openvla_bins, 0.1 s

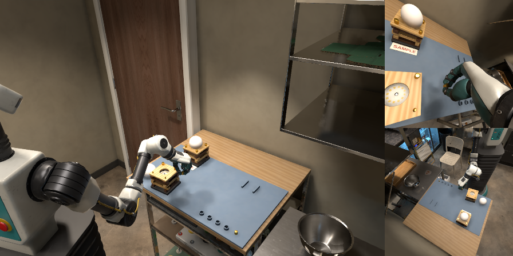R -46 208 1362, 5 87 49, 92 -23 33, 6, tips 16 35 124, 24 56 126, 6 55 125, -10 43 56, -22 42 51. Base. Camera 983, -5 -87 -48

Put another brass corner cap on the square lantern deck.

128 128 128 128 128 128 0 128 128 128 128 128 128 128 128 128 128 128 128 128 128 128 126 145 124
